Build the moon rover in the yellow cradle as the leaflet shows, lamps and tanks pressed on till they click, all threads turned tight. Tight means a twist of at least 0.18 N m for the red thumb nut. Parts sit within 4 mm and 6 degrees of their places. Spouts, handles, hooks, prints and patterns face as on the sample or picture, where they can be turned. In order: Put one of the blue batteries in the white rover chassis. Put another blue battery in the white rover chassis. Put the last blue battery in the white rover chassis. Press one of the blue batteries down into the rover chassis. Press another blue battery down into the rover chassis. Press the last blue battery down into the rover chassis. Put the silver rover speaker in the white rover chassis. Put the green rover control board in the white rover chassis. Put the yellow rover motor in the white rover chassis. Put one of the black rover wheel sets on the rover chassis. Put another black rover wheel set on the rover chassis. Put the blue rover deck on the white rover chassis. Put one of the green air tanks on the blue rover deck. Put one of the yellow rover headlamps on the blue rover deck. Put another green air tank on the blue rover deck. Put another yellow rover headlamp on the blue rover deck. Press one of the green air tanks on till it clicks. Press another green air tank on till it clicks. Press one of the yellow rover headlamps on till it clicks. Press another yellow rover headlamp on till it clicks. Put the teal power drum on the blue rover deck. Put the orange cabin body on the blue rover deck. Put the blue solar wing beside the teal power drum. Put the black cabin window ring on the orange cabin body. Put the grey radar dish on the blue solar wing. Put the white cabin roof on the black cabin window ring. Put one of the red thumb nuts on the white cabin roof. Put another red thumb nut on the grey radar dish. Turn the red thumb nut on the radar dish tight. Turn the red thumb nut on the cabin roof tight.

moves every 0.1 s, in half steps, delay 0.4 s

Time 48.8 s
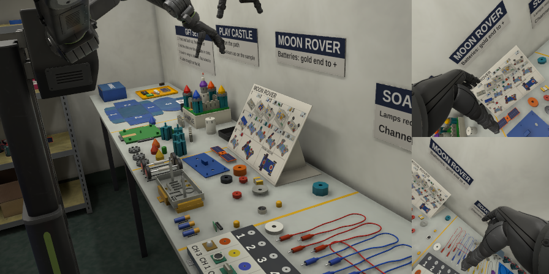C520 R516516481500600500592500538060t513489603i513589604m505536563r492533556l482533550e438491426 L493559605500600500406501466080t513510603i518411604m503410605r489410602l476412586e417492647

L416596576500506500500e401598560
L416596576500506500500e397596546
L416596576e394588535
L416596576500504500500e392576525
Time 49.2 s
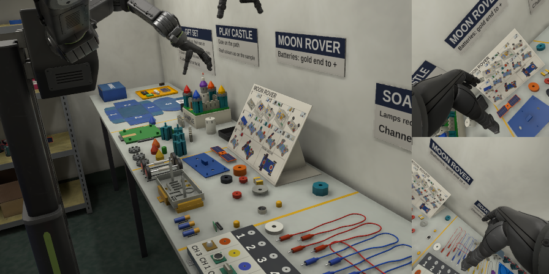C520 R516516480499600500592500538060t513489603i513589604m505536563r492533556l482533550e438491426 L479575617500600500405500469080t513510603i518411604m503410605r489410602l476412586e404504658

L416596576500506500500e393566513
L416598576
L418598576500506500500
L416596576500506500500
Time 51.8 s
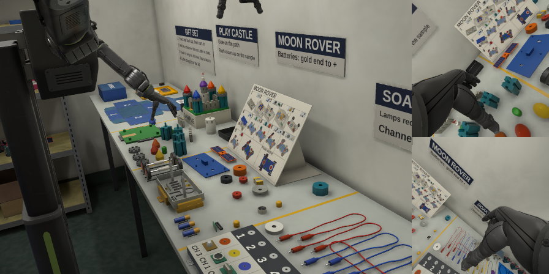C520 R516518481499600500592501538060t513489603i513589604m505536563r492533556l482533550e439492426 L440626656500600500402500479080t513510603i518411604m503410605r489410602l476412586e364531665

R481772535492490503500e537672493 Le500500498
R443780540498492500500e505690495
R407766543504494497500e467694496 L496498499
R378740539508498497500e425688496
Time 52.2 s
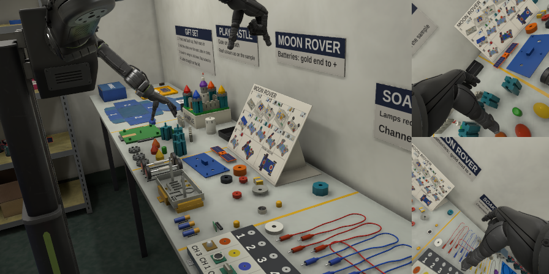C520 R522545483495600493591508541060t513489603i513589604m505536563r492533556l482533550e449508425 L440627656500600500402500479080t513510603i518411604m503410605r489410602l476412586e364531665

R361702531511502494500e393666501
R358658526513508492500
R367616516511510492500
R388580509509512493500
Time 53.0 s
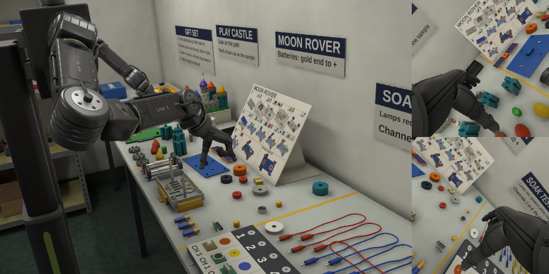C520 R491617495498600498591503542060t513489603i513589604m505536563r492533556l482533550e426558425 L439626656500600500402500479080t513510603i518411604m503410605r489410602l476412586e364531665

hold
hold
hold
hold
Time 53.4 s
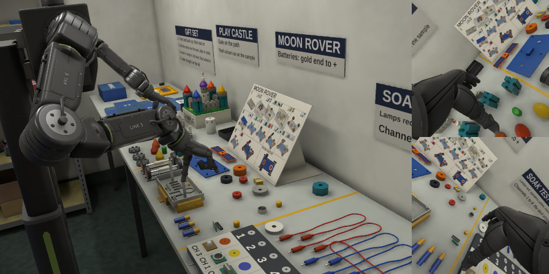C520 R482622495500600500592500538060t513489603i513589604m505536563r492533556l482533550e418561426 L439626656500600500402500479080t513510603i518411604m503410605r489410602l476412586e364531665

R498498498
hold
R498498498
R498498498
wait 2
R490514501t500503501i500497501
R480534505t500509501i500492501
R469562510t500511501i500489501
R459582514t500506500i500494500
R452598517t500504500i500496500
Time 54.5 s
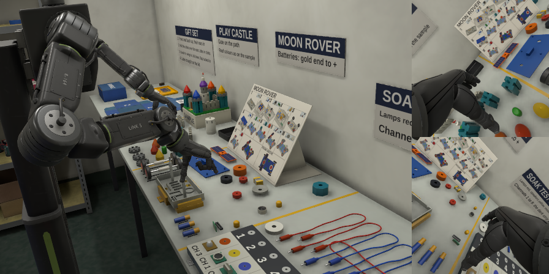C520 R482622495500600500592500538060t513489603i513589604m505536563r492533556l482533550e418561426 L440626656500600500402500479080t513510603i518411604m503410605r489410602l476412586e364531665

R450604519t500505501i500494501
R450604519t500515500i500484500m500500498r500500498l501500498
R454600518t500504500i500496500m500500499r500501500l501500500
R463580513t500497499i500505499m500500501
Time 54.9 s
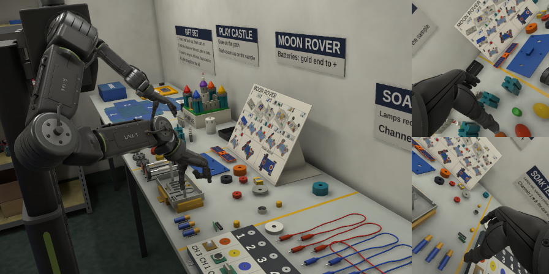C520 R477632497500600500593500538045t513500604i513578605m505536563r492533556l482533550e411569431 L440626656500600500402500479080t513510603i518411604m503410605r489410602l476412586e364531665

R475558507m500500501l500500501e481522527
R486534504i500505500
R494520501
hold
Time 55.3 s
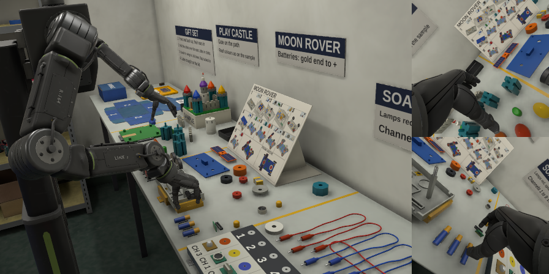C520 R470649500500600500592500538032t513508605i513569606m505536561r492534555l482533549e403577439 L439626656500600500402500479080t513510603i518411604m503410605r489410602l476412586e364531665

R498504498
hold
hold
hold
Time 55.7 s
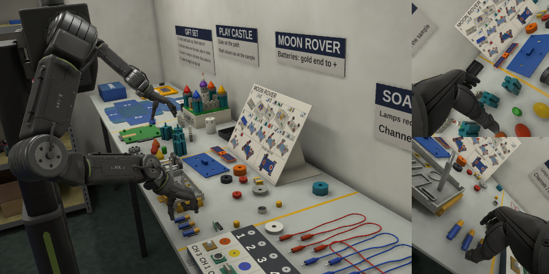C520 R468655501500600500592500538041t513502604i513576605m505536562r492534556l482533550e402578441 L439626656500600500402500479080t513510603i518411604m503410605r489410602l476412586e364531665

R500516498
R500532500
R500540500
R500538500t500504500i500497500
R500528498t500507500i500492500
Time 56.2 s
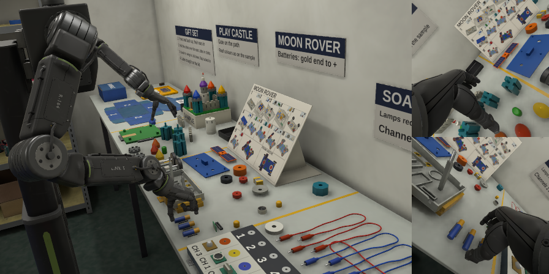C520 R467656501500600500592500538041t513502604i513576605m505536562r492534556l482533550e402579441 L439626656500600500402500479080t513510603i518411604m503410605r489410602l476412586e364531665

R500518498i500490500
Rt500505500i500495500
R500504498t500504500i500499500
Rt500503500i500496500
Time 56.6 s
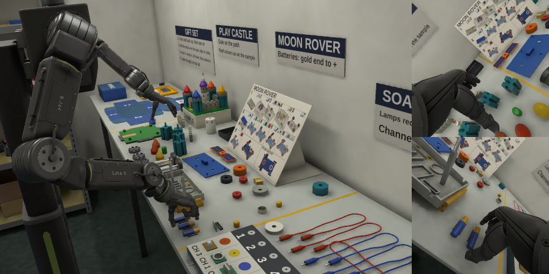C520 R468662501500600500592500538039t513504604i513575605m505536562r492534556l482533550e402581444 L439626656500600500402500479080t513510603i518411604m503410605r489410602l476412586e364531665

Rt500507500i500490499m500500498r500500498l500500499
Rt501512499i501485498m500500497l500500498
Rt501513499r500500497l501500498
Rt501515498i502485498m500500497l501500498
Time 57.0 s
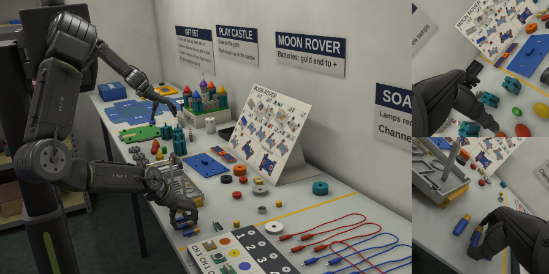C520 R468664501500600500592500538031t513509604i513569605m505536562r492534556l482533550e402582445 L439626656500600500402500479080t513510603i518411604m503410605r489410602l476412586e364531665

Rr500500498l501500498
Rm500500497r500500498l500500498
Rr500500498l500500498
R498486498
R498462498t501514499i501486498m500500498r500500498l500500498
R498428498
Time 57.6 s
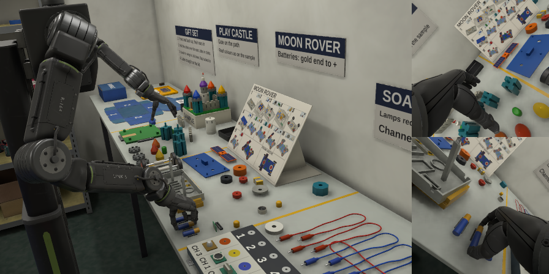C520 R468664501500600500592500538029t513510604i513567605m505537558r492534552l483533547e402582445 L439626656500600500402500479080t513510603i518411604m503410605r489410602l476412586e364531665

R498394500
R497374510t501513499i501487498m500501498r500501498l500501499
R494366527502500500500e511466464
R486380556504500501500
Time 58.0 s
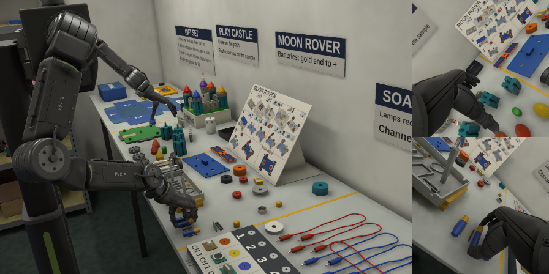C520 R468659501500600500592500538030t513510604i513567605m505537555r492534550l482533544e402580443 L440626656500600500402500479080t513510603i518411604m503410605r489410602l476412586e364531665

R480404588508500503500r499501499l500501499
R475438614511500505500
R474468631513500506500
R470490637513500506500r500501499
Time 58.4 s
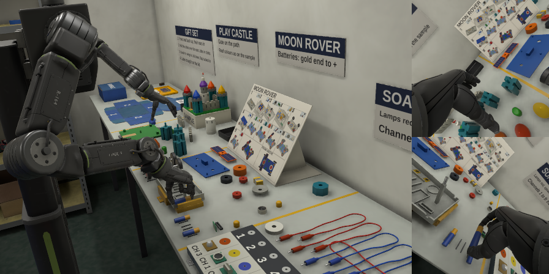C520 R467638505500600501593500538030t513509605i513567605m505538553r492535548l482534543e403574437 L439626656500600500402500479080t513510603i518411604m503410605r489410602l476412586e364531665

R471502641513500506500
R470518637513500504500
R474538631513498504500e495546608
R477568612511498505500e498534589
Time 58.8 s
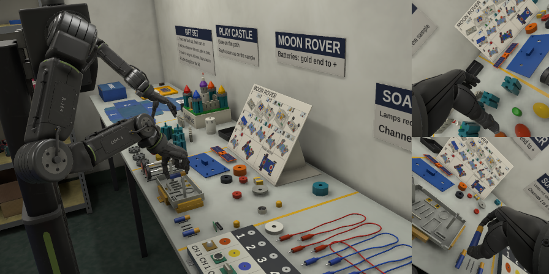C520 R463631526497600507593500538030t513509605i513567605m505538553r491536547l482535543e402585450 L439626656500600500402500479080t513510603i518411604m503410605r489410602l476412586e364531665

R481596585508498503500e505522568
R487604554506500501500e517514538
R491590525e524508515
R495564507
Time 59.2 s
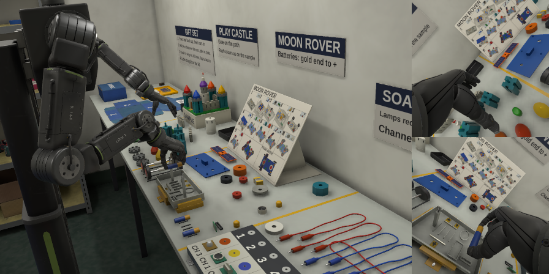C520 R459636548494599513593500538030t513509605i513567605m505538553r491536547l482535543e401594468 L439627656500600500402500479080t513510603i518411604m503410605r489410602l476412586e364531665

R498540498
R497522496
hold
R499504496
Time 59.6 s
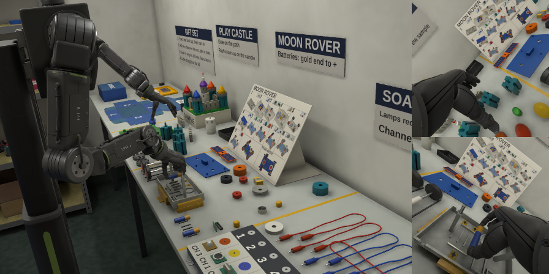C520 R457651556494599515593500538030t513509605i513567605m505538553r491536547l482535543e404596473 L440627656500600500402500479080t513510603i518411604m503410605r489410602l476412586e364531665

hold
hold
hold
hold
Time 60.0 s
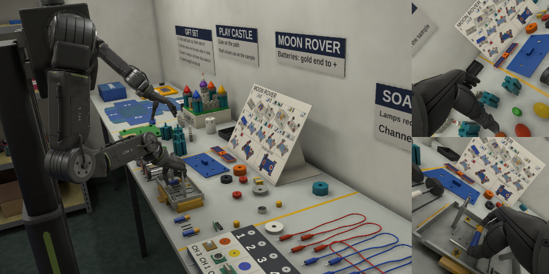C520 R457654556494599515593500538030t513509605i513567605m505538553r491536547l482535543e404596474 L439627656500600500402500479080t513510603i518411604m503410605r489410602l476412586e364531665

R499500496
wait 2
R502512498
R502520500
R502522500
R502516500
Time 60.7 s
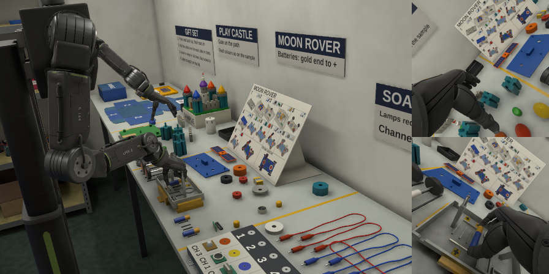C520 R457654555494599516593500538030t513509605i513567605m505538553r491536547l482535543e404596473 L439627656500600500402500479080t513510603i518411604m503410605r489410602l476412586e364531665

hold
Rt501510499i500491499
Rt500504500i500497500
Rt500499500i500501500
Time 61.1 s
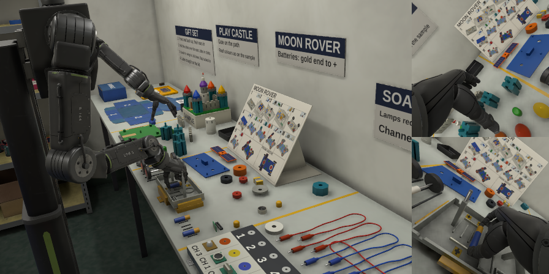C520 R458657556494599516593500538030t513509605i513567605m505538553r491536547l482535543e405596475 L439627656500600500402500479080t513510603i518411604m503410605r489410602l476412586e364531665

Ri500502500
Rt500499500i500503500
Rt500499500i500504500
Rt500497500i500506500
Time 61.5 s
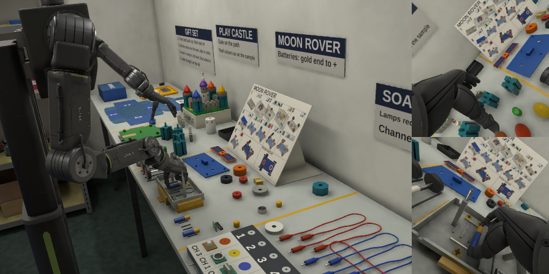C520 R458658556494599516593499538032t513508605i513567605m505538553r491536547l482535543e405596475 L439626656500600500402500479080t513510603i518411604m503410605r489410602l476412586e364531665

Rt500497500i500506501
Rt500497500
Ri500501500
Rt500500499i500499500
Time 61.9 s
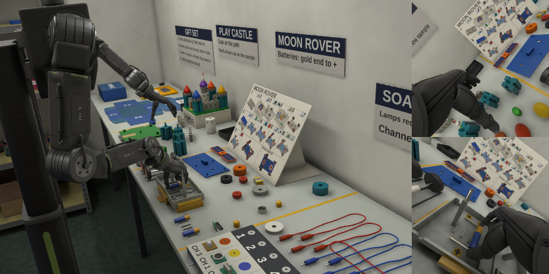C520 R458658556494599516593500538036t513505605i513570605m505538553r491536547l482535543e405596475 L439627656500600500402500479080t513510603i518411604m503410605r489410602l476412586e364531665

Rt500502500m500499504r500499504l500499503
Rm500500505r500499503
Rm500500505r500498506l501499505
Rm500500505r500499504l500500503
Rr500499504
Rt500501500l500500501
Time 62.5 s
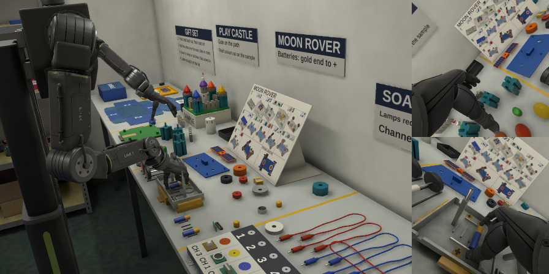C520 R458658556494599515593500538038t513504604i513573606m505537555r491535549l482534544e405596475 L439626656500600500402500479080t513510603i518411604m503410605r489410602l476412586e364531665

R499488496
R499468494
R502440484l500500501
R506414469m500500501
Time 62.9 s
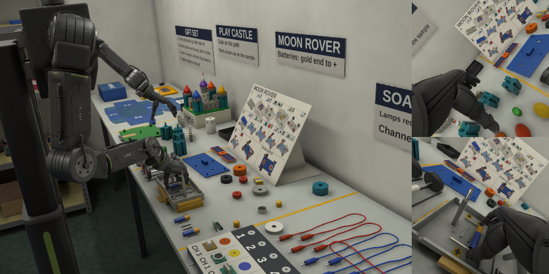C520 R458658556494599515593500538038t513504604i513573606m505537561r492534554l481534548e405596475 L439627656500600500402500479080t513510603i518411604m503410605r489410602l476412586e364531665

R510408442496500499500t500497500i500503500r500500501
R517420415494500497500
R522444392492500497500e517464407
R526468379492498497500
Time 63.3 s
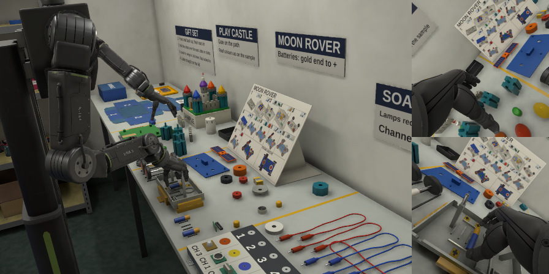C520 R458652555494599516593500538037t513505604i513573606m505537561r492534554l482534549e404596471 L439627656500600500402500479080t513510603i518411604m503410605r489410602l476412586e364531665

R529484373492498497500
R529494371491500495500
R529496371489500495500
R528498369489500495500
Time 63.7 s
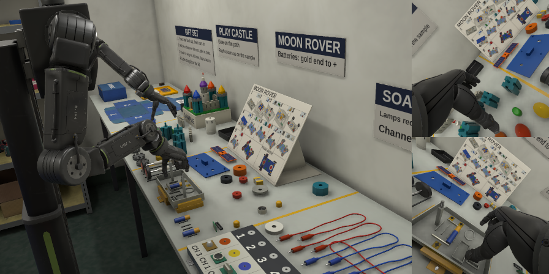C520 R461640541495599512593500538041t513502604i513576606m505537562r492534555l481534549e406590457 L439627656500600500402500479080t513510603i518411604m503410605r489410602l476412586e364531665

R529508371489500495500l501500501
R527520373491500495500e517424429
R525544386491500495500
R519570406492500497500l500499500
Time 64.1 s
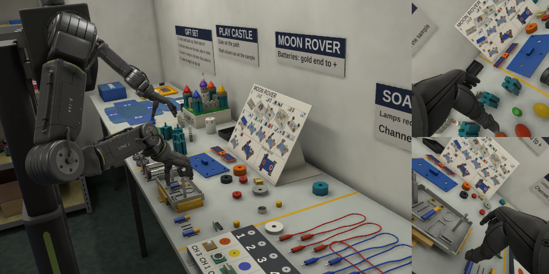C520 R466638519497600507592500538041t513502604i513576606m505537562r492534555l481534549e408579440 L440626656500600500402500479080t513510603i518411604m503410605r489410602l476412586e364531665

R513580434
R507572461
R503552481
R499532492
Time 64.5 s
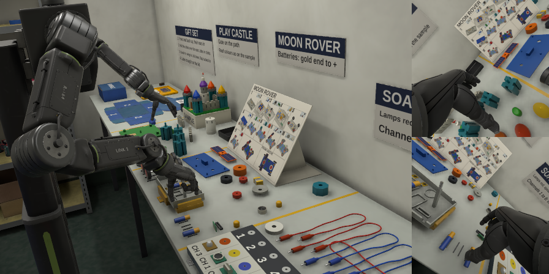C520 R470643499499600502592500538042t513502604i513576606m505537562r492534555l482534550e410569431 L439626656500600500402500479080t513510603i518411604m503410605r489410602l476412586e364531665

hold
R498508498
hold
hold
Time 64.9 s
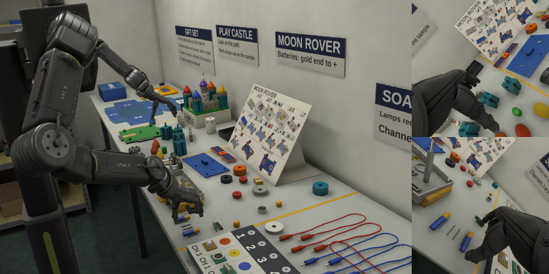C520 R472654492500600500592500538042t513502604i513576606m505537562r492534555l482533550e410572433 L440626656500600500402500479080t513510603i518411604m503410605r489410602l476412586e364531665

hold
hold
hold
hold
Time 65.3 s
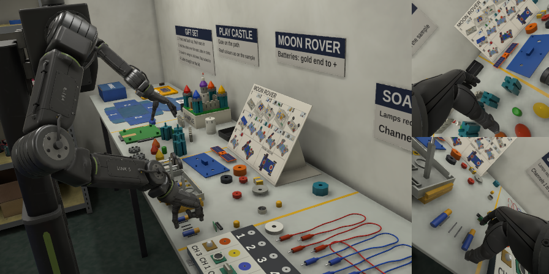C520 R471656492500600500592500538042t513502604i513576606m505537562r492534555l482533550e409572434 L440626656500600500402500479080t513510603i518411604m503410605r489410602l476412586e364531665

R500498500
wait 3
R498516500
R498532500500502498500
R500540500
R500540500t500503500i500499500
R500530500t500508500i500493500
R498518498t500505500i500498500
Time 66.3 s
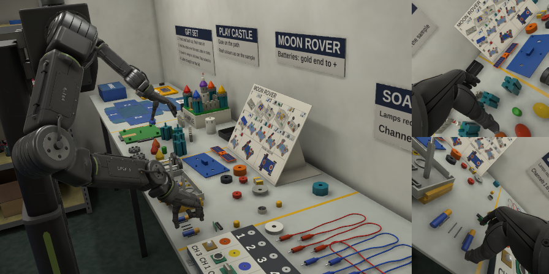C520 R472657492500600500592500538042t513502604i513576606m505537562r492534555l482533550e409574435 L440626656500600500402500479080t513510603i518411604m503410605r489410602l476412586e364531665

R498508498t500505500i500496500m500500499r500500499
Rt499500500i500499500m500500501r500501500
Rt500503500i500497500r500501500
Rt500504500i500496500m500500501r500500501
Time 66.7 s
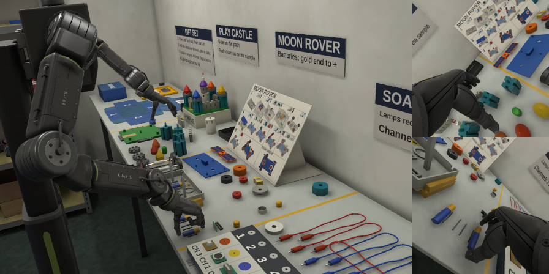C520 R472663492501600500593500538035t513506604i513572606m505537562r492534555l482533550e408577438 L440626656500600500402500479080t513510603i518411604m503410605r489410602l476412586e364531665

hold
Rt500502500i500498500
Rt500507499i500493499m500500498r500500498l500500499
Rt501512499i501488499m500500497l501500498
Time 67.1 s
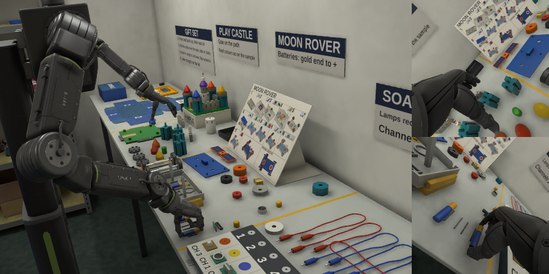C520 R472664492500600500593500537031t512509604i513570606m505537563r492534555l482533550e408577439 L439626656500600500402500479080t513510603i518411604m503410605r489410602l476412586e364531665

Rt501514499i501487499r500500497
Rt501515498i501486498m500500497l501501498
R498488500r500500498l501500498
R498464500t501514498m500500497r500500498l500500498
R498432500r500500498l500500498
